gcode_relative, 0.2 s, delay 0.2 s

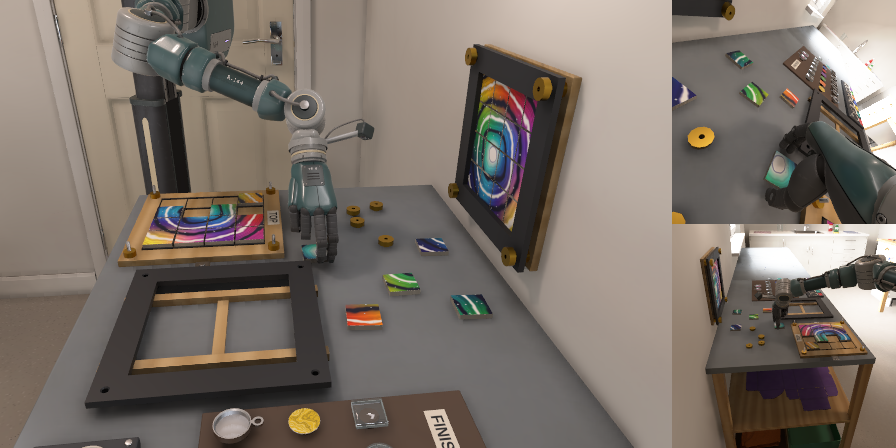R 543 -605 22, 1 0 -100, 36 -93 0, 60, tips 15 9 124, 24 84 125, 6 84 126, -10 40 66, -21 39 60. Base. Camera 718 -1346 452, -18 87 -46, 98 21 2

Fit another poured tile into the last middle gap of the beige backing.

G91 G1 X-0.4 Y-0.3 Z-0.1 A0.0 B0.0 C0.0 S58.5
M100 (thumb) 0.0 2.7 0.0
M100 (index) 0.0 -2.6 0.0
M100 (middle) -0.1 -2.3 -0.3
